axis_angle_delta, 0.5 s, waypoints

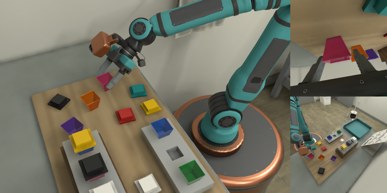R 574 -128 53, 76 13 -64, -18 98 0, 68. Camera 772 639 755, -30 -63 -71, -91 42 1

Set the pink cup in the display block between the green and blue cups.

position: 0.0 0.1 0.5; gripper: 5.1
